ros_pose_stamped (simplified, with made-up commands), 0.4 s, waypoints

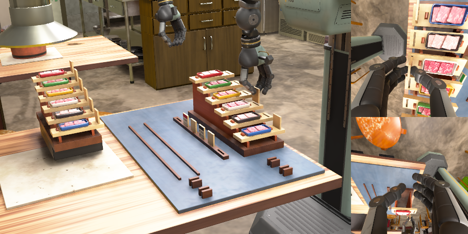R 450 -388 232, -6 25 -97, -97 -23 0, 15, tips 0 -17 145, 23 15 146, 0 15 146, -23 15 147. L 371 96 152, -13 -1 -99, 99 0 -13, 0, tips 0 10 144, 23 -16 147, 0 -8 146, -23 -16 147. Base. Camera 1160 1335 616, -35 -87 -35, -92 39 -5
right_pose: {position: {x: 0.4496, y: -0.3883, z: 0.2325}, orientation: {x: -0.777, y: 0.616, z: 0.102, w: 0.083}}
right_gripper: {position: 0.0147}
right_thumb: {thumb_x: 0.0000, thumb_y: -0.0170, thumb_z: 0.1449}
right_index: {index_x: 0.0230, index_y: 0.0152, index_z: 0.1464}
right_middle: {middle_x: 0.0000, middle_y: 0.0154, middle_z: 0.1463}
right_ring: {ring_x: -0.0230, ring_y: 0.0154, ring_z: 0.1467}
left_pose: {position: {x: 0.3714, y: 0.0965, z: 0.1521}, orientation: {x: -0.707, y: -0.704, z: 0.050, w: 0.044}}
left_gripper: {position: 0.0000}
left_thumb: {thumb_x: 0.0000, thumb_y: 0.0100, thumb_z: 0.1443}
left_index: {index_x: 0.0230, index_y: -0.0156, index_z: 0.1468}
left_middle: {middle_x: 0.0000, middle_y: -0.0076, middle_z: 0.1456}
left_ring: {ring_x: -0.0230, ring_y: -0.0156, ring_z: 0.1467}
base: {forward: 0.0000, left: 0.0000, turn_left: 0.000}

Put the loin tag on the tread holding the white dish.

right_pose: {position: {x: 0.4493, y: -0.3883, z: 0.2326}, orientation: {x: -0.777, y: 0.616, z: 0.102, w: 0.083}}
right_gripper: {position: 0.0151}
right_thumb: {thumb_x: 0.0000, thumb_y: -0.0171, thumb_z: 0.1452}
right_index: {index_x: 0.0230, index_y: 0.0154, index_z: 0.1459}
right_middle: {middle_x: 0.0000, middle_y: 0.0156, middle_z: 0.1459}
right_ring: {ring_x: -0.0230, ring_y: 0.0153, ring_z: 0.1467}
left_pose: {position: {x: 0.3720, y: 0.0964, z: 0.1428}, orientation: {x: -0.706, y: -0.705, z: 0.055, w: 0.050}}
left_thumb: {thumb_x: 0.0000, thumb_y: 0.0023, thumb_z: 0.1409}
left_index: {index_x: 0.0230, index_y: -0.0157, index_z: 0.1467}
left_middle: {middle_x: 0.0000, middle_y: 0.0033, middle_z: 0.1409}
left_ring: {ring_x: -0.0230, ring_y: -0.0157, ring_z: 0.1466}
